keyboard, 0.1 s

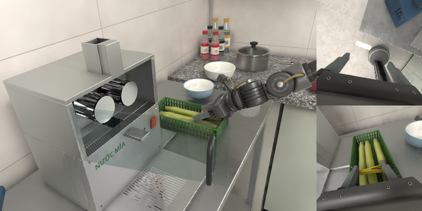R 121 481 786, -71 54 45, 53 0 85, 62. L -176 116 -94, 0 100 0, 42 0 91, 110. Camera 548, -4 49 87, 100 7 0

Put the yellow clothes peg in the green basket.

R> f3 x2
